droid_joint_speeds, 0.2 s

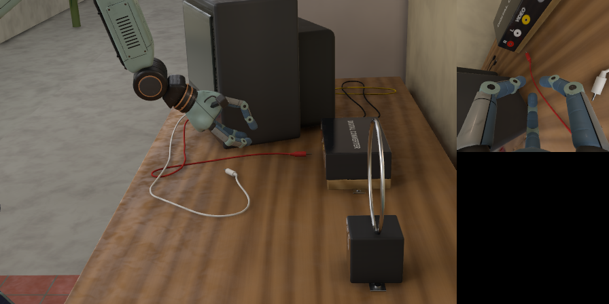R joints -31 41 114 -158 37 -15, 542 294 69, 76 24 -60, -56 -20 -80, 28, tips 0 -22 147, 19 11 147, -20 11 147. Torso joints 252. Base. Camera 649 -1134 569, -10 93 -35, 99 8 -6

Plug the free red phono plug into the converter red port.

[0.09, 0.37, -0.55, 0.06, -0.04, 0.00, 0.80, 0.000, 0.000, 0.000, 0.000, 0.000, 0.000, 0.000, 0.000, 0.000, 0.000, 0.000, 0.000, 0.00]
